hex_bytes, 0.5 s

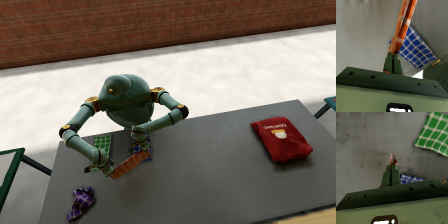R -386 975 328, -2 100 -1, -63 -1 78, 3. L -192 973 470, 0 100 0, -63 1 77, 3. Base. Camera 1955, -3 78 62, 100 4 0

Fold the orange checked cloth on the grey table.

6628758008117E84C2FFF6E2B6B7FB80680A4BEFE8800800800
